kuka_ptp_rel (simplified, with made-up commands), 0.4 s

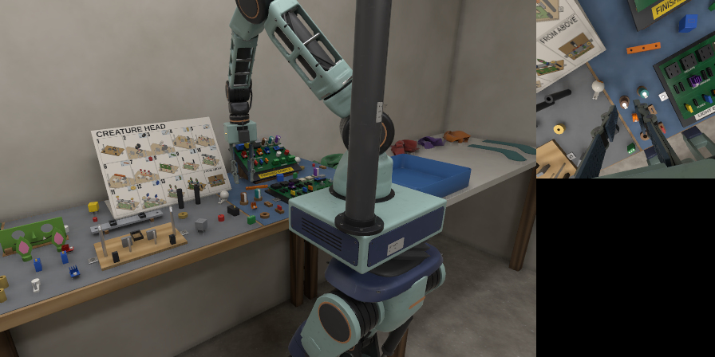R joints -48 35 -48 113 34 48 -5, 470 69 98, 0 -1 -100, -26 -97 1, 36. Torso joints 394. Base. Camera -444 580 448, 79 -53 -33, -56 -82 -3

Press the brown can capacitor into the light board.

PTP_REL {A1 -0.24, A2 1.92, A3 0.69, A4 1.10, A5 2.98, A6 -1.82, A7 -1.20}
